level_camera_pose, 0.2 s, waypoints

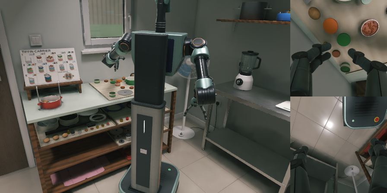R 386 671 1290, 0 100 -1, -93 0 37, 126, tips 0 -75 146, 12 74 147, -12 74 147. L -278 506 1950, -10 99 13, -5 13 -99, 35, tips 0 29 145, 12 -23 146, -12 -24 146. Base. Camera 1465, 1 38 93, 100 -3 0
R596668573500600499407500537126t500500500i500500500m500500500 L430627737490599513495513401035t500500500i500500500m500500500 B500500500

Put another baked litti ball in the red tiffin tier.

R596668572500600500407500537126 L430626737490599514495513401035 B533496468
